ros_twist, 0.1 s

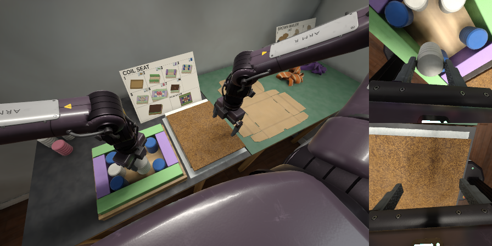R 384 -351 174, 0 0 -100, -99 -13 0, 110. L 379 33 173, 0 0 -100, 70 -71 0, 55. Base. Head -25 54. Camera 122 -34 691, 53 -25 -81, -43 -90 0

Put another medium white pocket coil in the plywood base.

right_twist: {linear: {x: 0.000, y: 0.000, z: 0.000}, angular: {x: 0.00, y: 0.00, z: 0.00}}
right_gripper: {position: 0.110}
left_twist: {linear: {x: -0.002, y: 0.002, z: -0.161}, angular: {x: 0.00, y: 0.00, z: 0.00}}
left_gripper: {position: 0.049}
cmd_vel: {linear: {x: 0.000, y: 0.000}, angular: {z: 0.00}}
head: {pan: 0.00, tilt: 0.00}
